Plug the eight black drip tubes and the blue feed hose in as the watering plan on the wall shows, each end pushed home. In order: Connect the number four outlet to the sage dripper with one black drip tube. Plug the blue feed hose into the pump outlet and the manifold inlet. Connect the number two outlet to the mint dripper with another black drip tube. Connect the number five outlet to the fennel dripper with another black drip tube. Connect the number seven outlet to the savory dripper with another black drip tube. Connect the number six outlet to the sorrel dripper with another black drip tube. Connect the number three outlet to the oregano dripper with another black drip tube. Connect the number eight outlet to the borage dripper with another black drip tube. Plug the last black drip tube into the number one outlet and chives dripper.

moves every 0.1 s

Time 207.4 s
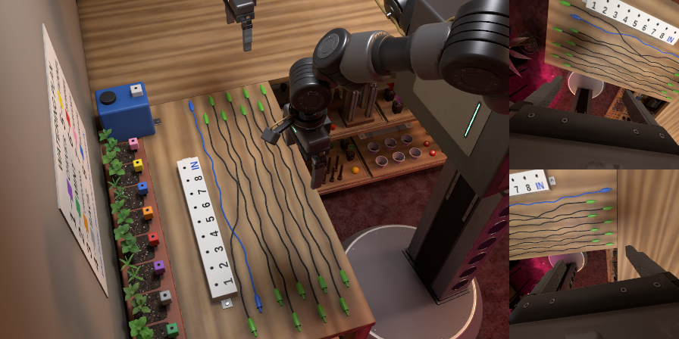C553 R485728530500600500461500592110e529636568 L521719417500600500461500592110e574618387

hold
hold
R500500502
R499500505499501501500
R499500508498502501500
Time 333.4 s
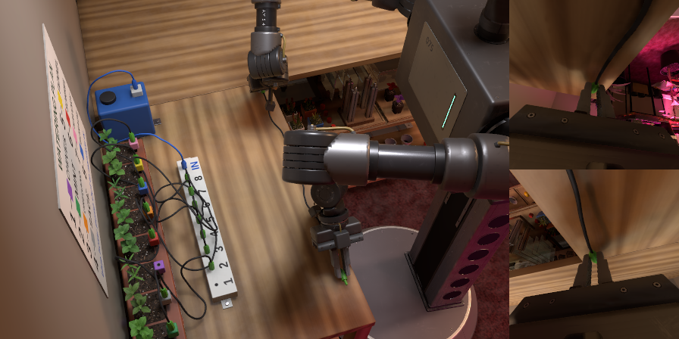C553 R499793551484584552404499472011e503688551 L548794394518579441596500530012e522691401

R479451476491506503500 L481458504506497504500
R478455473490507504500 L480461504508497505500
R475456471489507505500 L477461503509497506500
R474460469489507504500 L475463502509496506500
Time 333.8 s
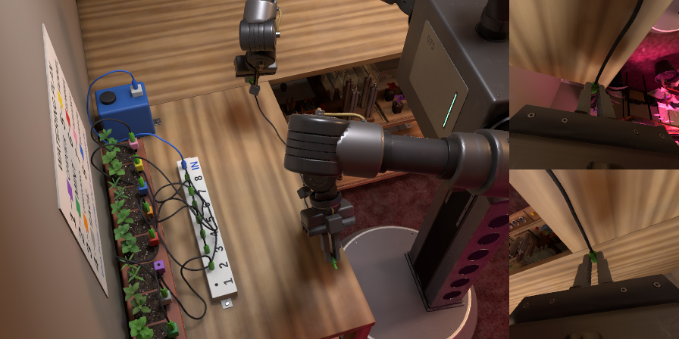C553 R490774540484589542402491482011e506671554 L540777396514586450594504534012e523672391

R473461466489507504500 L473464501509496506500
R473463464489507504500e504474494 L473466500509496506500e511462472
R472465462489507505500e503475492 L471466499509496507500
R472467461489507505500 L469467498509496507500
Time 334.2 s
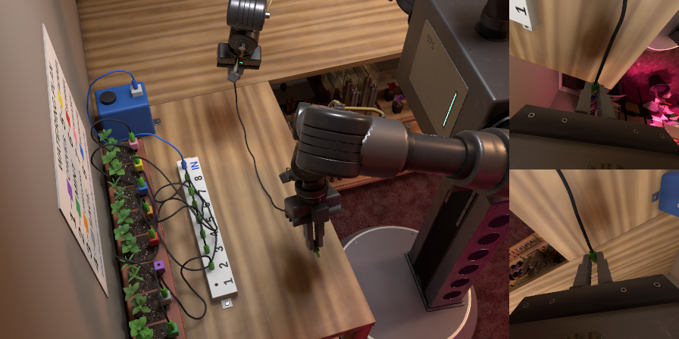C553 R479758525482594529402484494011e508660552 L528762395508592462591508540012e528655379

R472469458488507505500 L467469497510495507500
R471471456488507505500 L465470496510495508500
R472474455489507504500 L465472496511495508500
R473475453489507504500 L463474496511496509500
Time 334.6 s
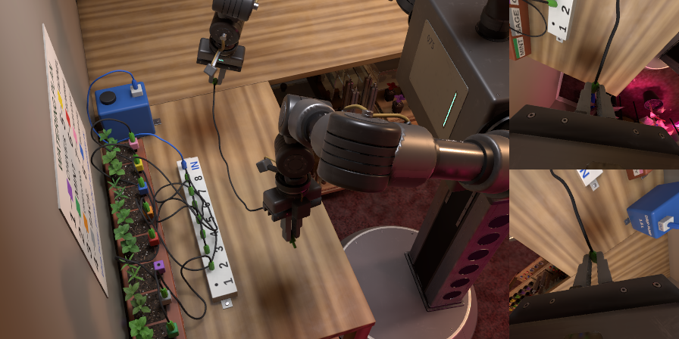C553 R468746507479597515403478507011e507655546 L514750394500597476587512548012e535646366

R474476451488507505500 L463477494512495509500
R475479451488507505500e496494476 L464480494512495509500e514494472
R475481450488508505500e495495474 L465483494512495509500e513498474
R476482447488508505500 L465487495512495509500e510503475
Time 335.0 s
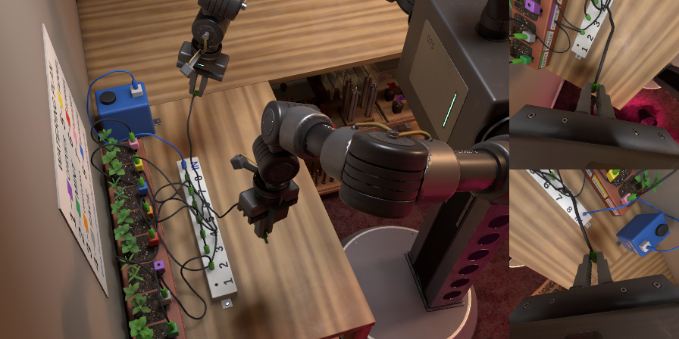C553 R458737486474597501406475521011e506653535 L499741391488599491582514556012e541644354

R477485446488507505500 L467492494512495509500e508509474
R479487445488507505500 L471497494512495509500e508512474
R480489444487508506500 L473500494512494509500e508514474
R482491444487508506500 L476503495512495509500
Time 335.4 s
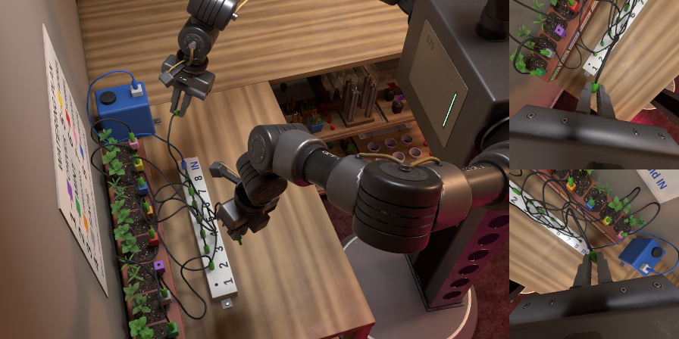C553 R450732463468594488410474536011e504655522 L487739388476597507575515564012e545648344

R484493443487508506500 L478506496512495509500
R486497442487508505500 L480510496512495509500
R487499442487508506500 L483514497513495509500
R489502441486508506500e498515468 L486517497513495509500
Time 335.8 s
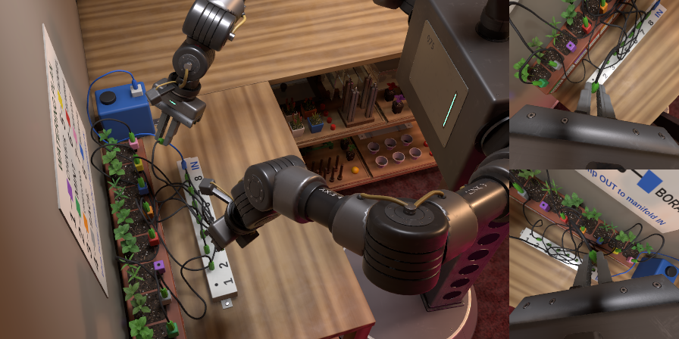C553 R444730439460588475417476551011e502660509 L478743386463591520569513572012e548658334

R491504441485509506500e499517468 L488520497512495509500
R493507442485509506500e500521468 L491522498512494509500
R495511444485509507500e501524469 L493525500512494509500
R497515446484510507500 L495527500512495509500
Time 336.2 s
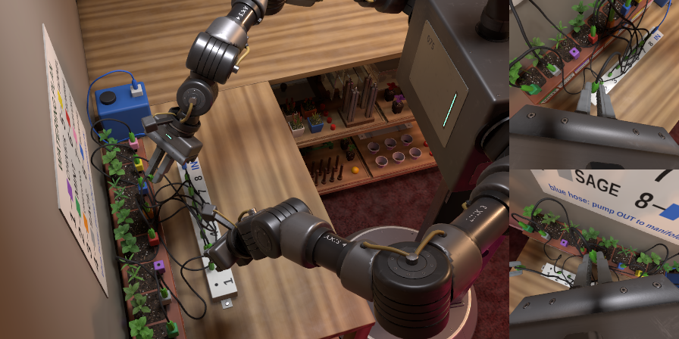C553 R442733415449578464426482565011e503668495 L474752385449581531561508579012e551671325

R499518448484510507500 L497529500512495509500
R501522453484510507500 L499531500512495509500e512542484
R502525459484510507500 L500532501513495509500
R503529466485509506500 L502534501510496508500
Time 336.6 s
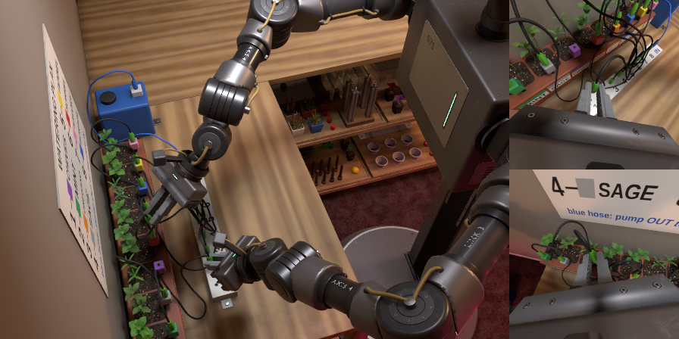C553 R442740397439566457436492577011e505682484 L473763385439569538555503583012e556688319

R503533473489507505500 L503535501506497506500e506536498
R503532482493504503500 L503532501503499503500e500524503
R502528490 L502526502e498516504
R501521497499500501500 L502517501e499512503
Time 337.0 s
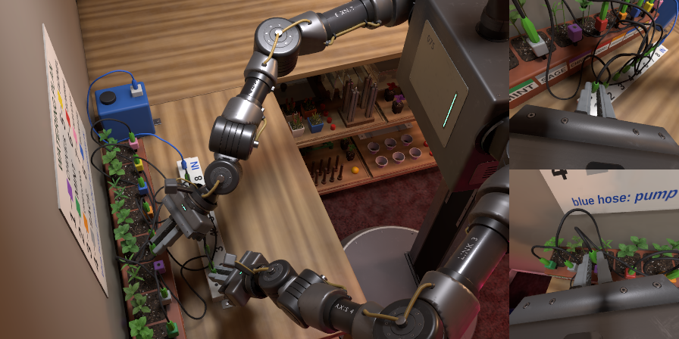C553 R444754387432557453444500583011e508695477 L474778385433561541552500585012e557700319

R501511499 L501508502
R501504501
L501501500
hold
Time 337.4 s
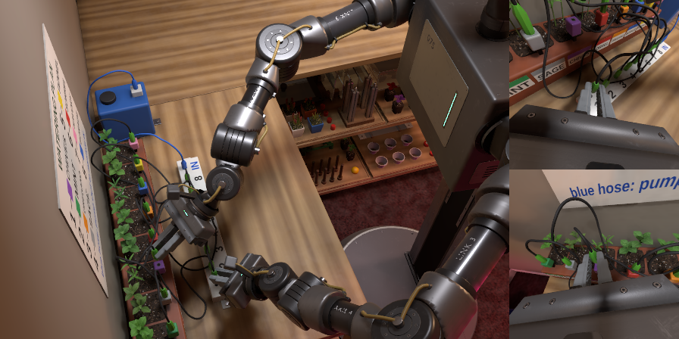C553 R444757386432556453443500582011e509697477 L474780386433561541553500585012e557701320

hold
hold
R500507501 L501507501
R500514501 L501514501
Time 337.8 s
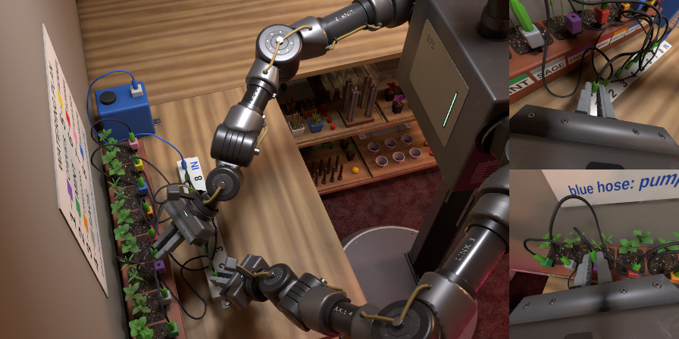C553 R444758386432556453443500582011e509697477 L474781386433562541552500585012e557702320

R500516501 L501515501
R500512500 L499511500
R500511500 L500511500
R501512500 L500511501
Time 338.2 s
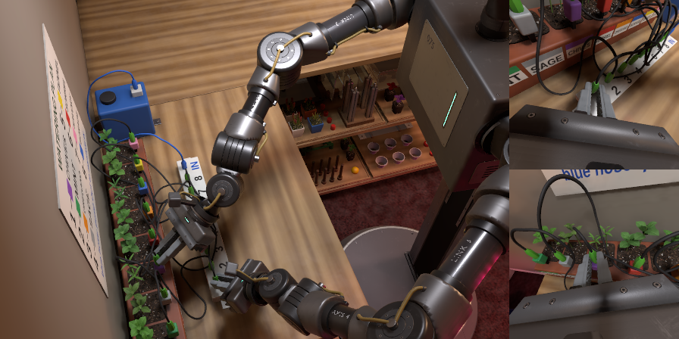C553 R444764386432556453443500582011e510701476 L474787386433561541553500585012e557706321

R500508500 L500508500
L500507500
R499507501 L500507501
hold
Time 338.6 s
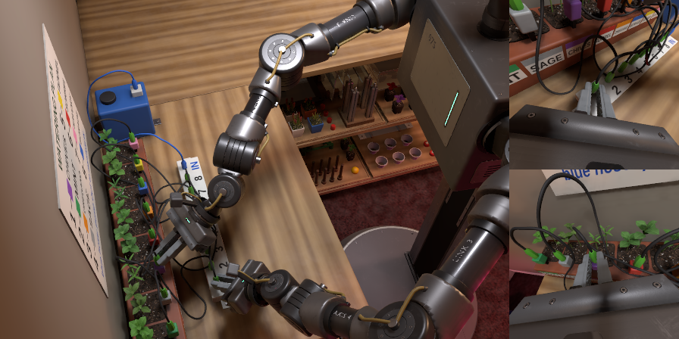C553 R444764387431555453443500583011e510703476 L474787386432560541552501585012e557707321

hold
R499515501502500497500e504503493 L499513501499500498500
R499523501503500496500 L499519501499500496500
R499525500503500495500 L499523501498500496500
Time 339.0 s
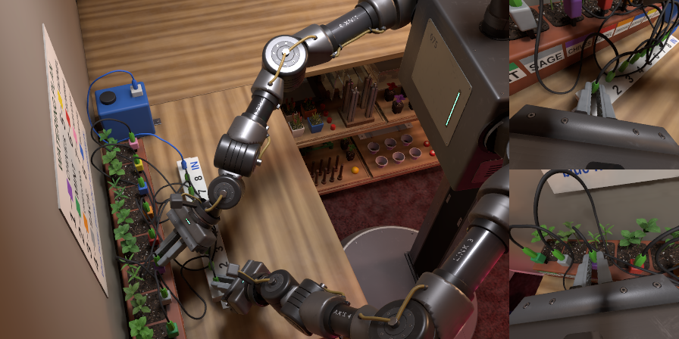C553 R444765387431555453444500583011e511703474 L474788386432561541552501586012e557708322

R499529500504500494500 L500527501498501495500
R499531500 L500528500498501494500e493505508
R499529500 L500528500
L500527500
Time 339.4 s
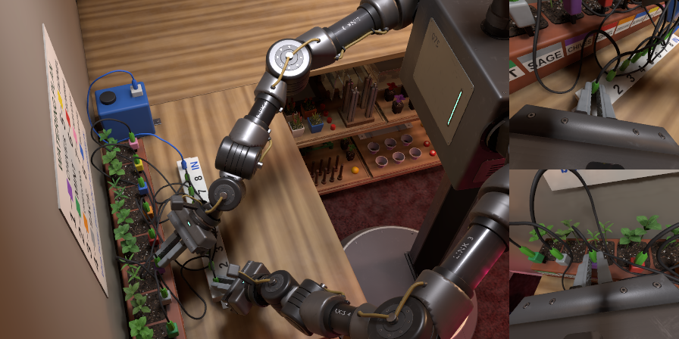C553 R444767387430555454444500583011e512705473 L474790386431560540551501586012e556709323

R499525501 L500523500
R499513501502499496500 L500512500499501496500
R499500501501499498500 L500500500500501498500
R499497501 L500498500500501498500
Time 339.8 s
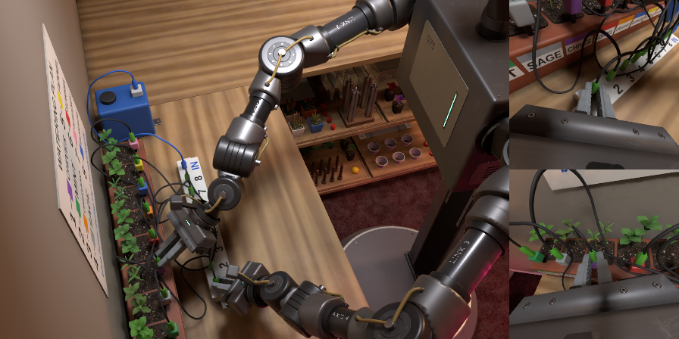C553 R444767387431556453444500583011e510704475 L474790386432561541552500585012e557709322

R499496500 L500497500
hold
hold
R500497500499500501510 L501497500500500500510
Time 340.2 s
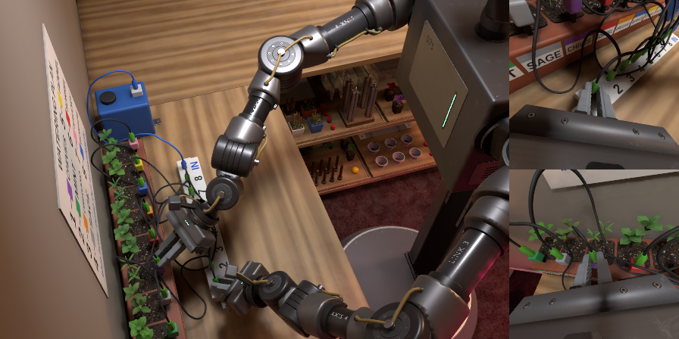C553 R444767387432557454444500583011e511703475 L474790386433562541552500585012e557708322

R500497500499500501508 L501497500500500500508
hold
R501498500
hold
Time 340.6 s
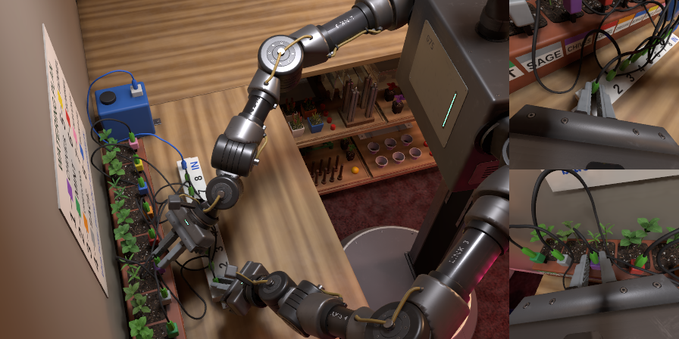C553 R444766386432557453443500582019e510703475 L474789386433561542552499585014e557708322

hold
hold
R500501501 L501502500
R506496505e495491507 L506497496
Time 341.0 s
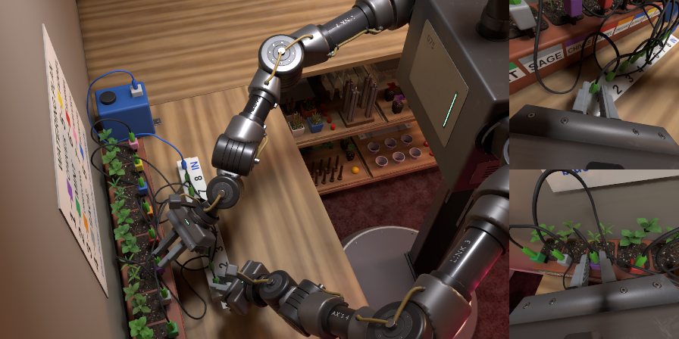C553 R444766387432556453444500583019e510703475 L474789386433561541552500585020e557708321

R517485512 L517486489
R527475518 L527476483
R532472521 L532473481e528480474
R532473520 L531474481e530480475
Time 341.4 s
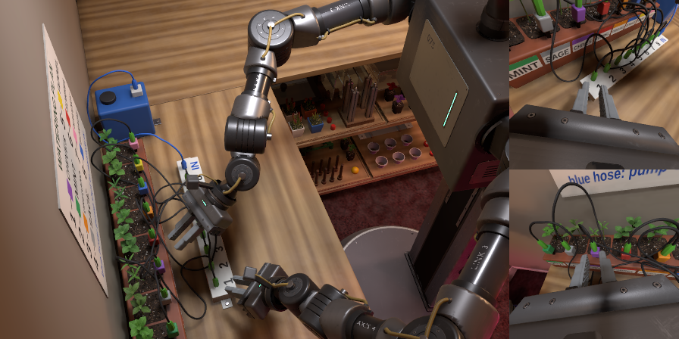C553 R455756394432556453443500582019e504695486 L485779379433561541552500585020e566701313

R530475519e492481523 L530476481e532482477
R528477518e494483519 L529477480e534484479
R527478517e496486516 L527478482e534486481
R523482514e497490511 L522483486e528490486
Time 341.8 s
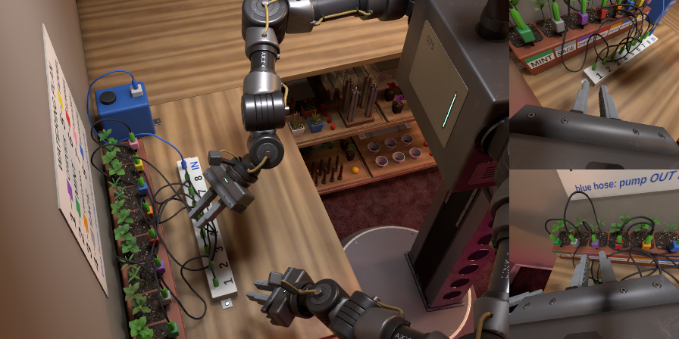C553 R466747402432556453443500582019e501688494 L497770372433561541552500585020e580695305

R515488509 L514489491e517492492
R506495505 L507496495500500500500e509496496
R501499502
hold
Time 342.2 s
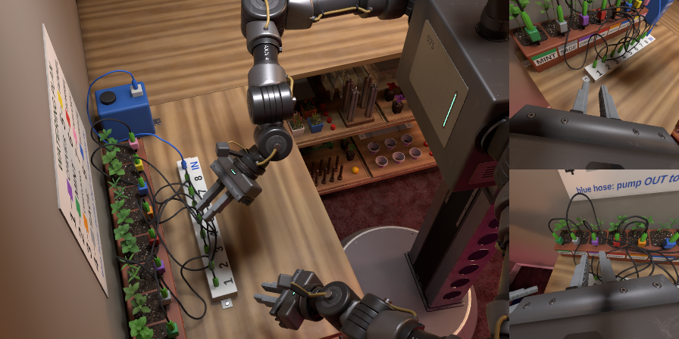C553 R468745404432556453444500583019e501686496 L500768370433561541552500585020e585692303

hold
hold
hold
hold
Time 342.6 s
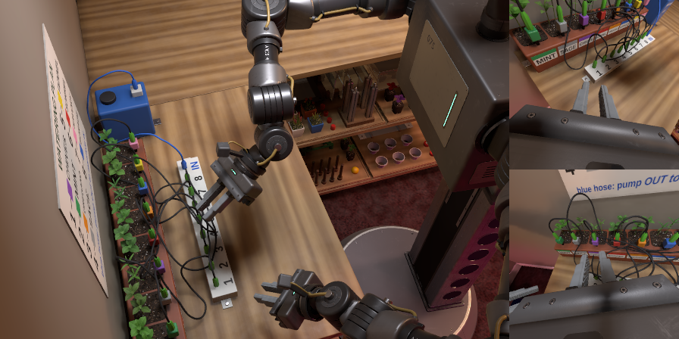C553 R469745404432556453443500583019e501686496 L500768370433561541552500585020e585693303

hold
hold
hold
hold
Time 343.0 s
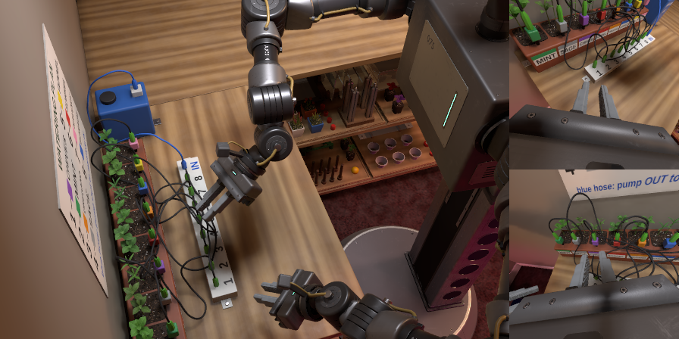C553 R468745404432556453443500583019e501686496 L500768370433561541552500585020e585693303

hold
hold
hold
hold
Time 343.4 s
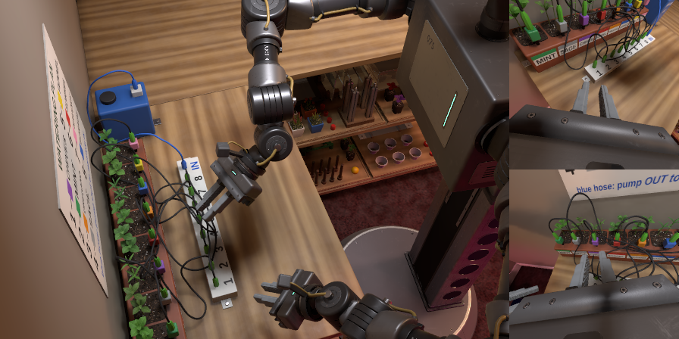C553 R468745404432556453443500582019e501686496 L500768370433561541552500585020e585693303

done
